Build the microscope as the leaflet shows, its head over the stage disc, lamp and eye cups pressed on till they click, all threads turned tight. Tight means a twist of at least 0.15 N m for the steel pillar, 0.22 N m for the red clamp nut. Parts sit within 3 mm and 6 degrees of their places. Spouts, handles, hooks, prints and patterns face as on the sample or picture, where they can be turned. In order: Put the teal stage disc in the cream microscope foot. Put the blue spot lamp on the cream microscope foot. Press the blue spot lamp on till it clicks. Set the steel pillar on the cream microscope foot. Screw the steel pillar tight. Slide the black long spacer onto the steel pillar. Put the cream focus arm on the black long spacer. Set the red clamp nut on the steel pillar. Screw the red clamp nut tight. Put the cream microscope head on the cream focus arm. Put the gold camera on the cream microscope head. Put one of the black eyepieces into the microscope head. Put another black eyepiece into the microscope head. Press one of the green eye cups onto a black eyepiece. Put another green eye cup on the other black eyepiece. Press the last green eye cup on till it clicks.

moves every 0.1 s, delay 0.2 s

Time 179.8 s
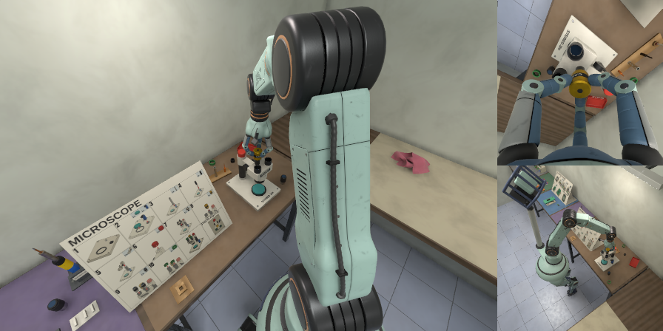C546 R508622388500600498424501565028t500478646i519511646m481511646e519520313

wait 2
Rt500507497i491494496m508495496
R500500500500501500500t500502499i497498499m503498499
Rt500499500i501501500m499501500
R500499500500500500500t500497500i503502500m497502500
R500492500t500495500i504503500m495503500
R501484501t500498500i502501500m498501500
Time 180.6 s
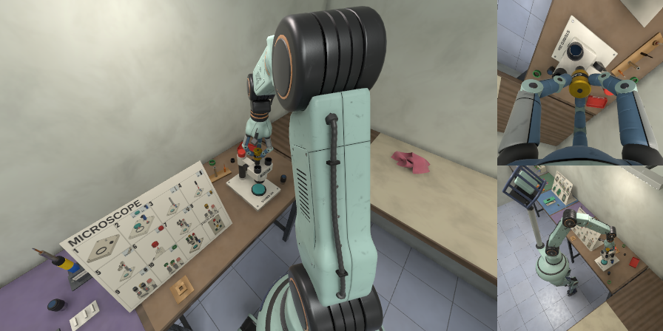C546 R508622388500600498425501566032t500475646i521512646m479512646e519520313

R507480502t500495500i505502500m495503500
R514480504500502500500i504502500
R527489509500504500500
R538499513500505500500
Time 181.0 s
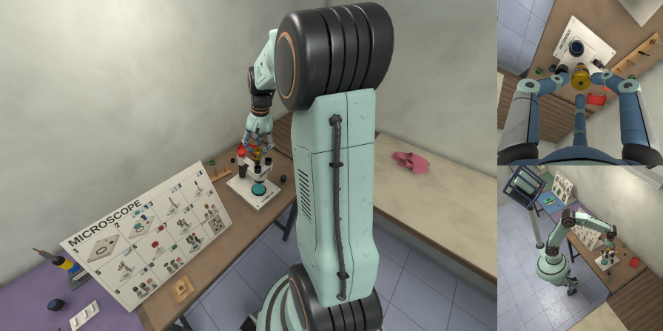C546 R510616388500600498425501566041t500471646i525514646m475514646e520518311

R542504516500505500500
R542506515500505500500
R536514512
R529526509501501500500
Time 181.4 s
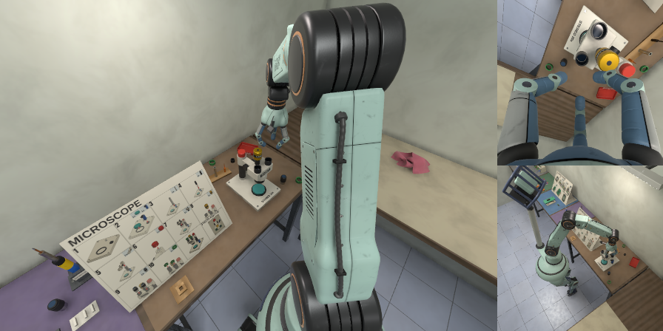C546 R528615395499600498431501572046t500469646i527515646m473516646e526520315

R521538507501499500500
R514547505
R509551504501498500500
R507551502501497499500
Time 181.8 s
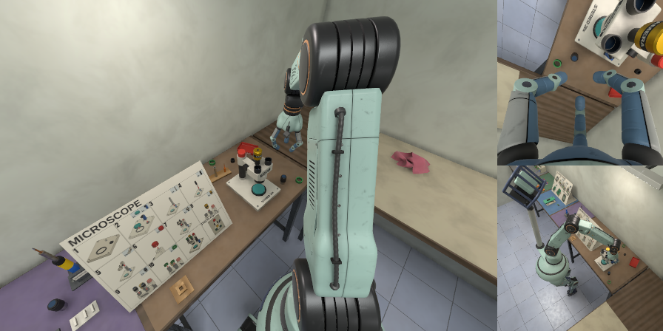C546 R537628397499600499431500572046t500469646i527515646m473516646e529525324

R506551501501496499500
R505549501501496500500
R503543501
R502535501500499499500
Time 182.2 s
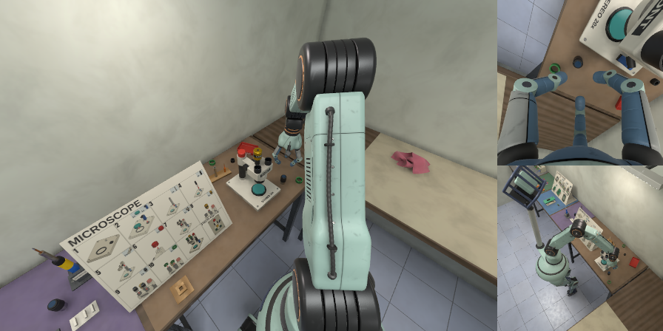C546 R540653398499600499427500568046t500469646i527515646m473516646e531534334

R501525500
R500516500
R500508500
hold
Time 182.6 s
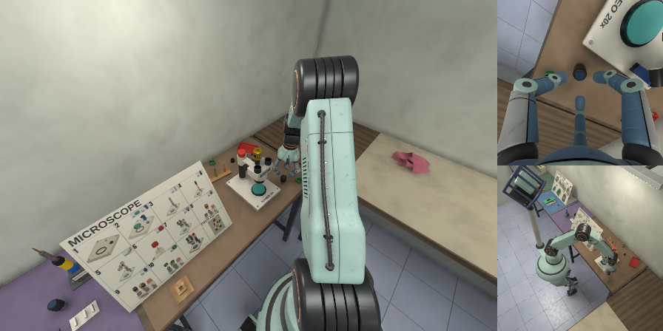C546 R541664399500600499426501567046t500469646i527515646m473516646e531540339

hold
hold
R500506500501499500500
R500512500t500504500i496498500m504498500
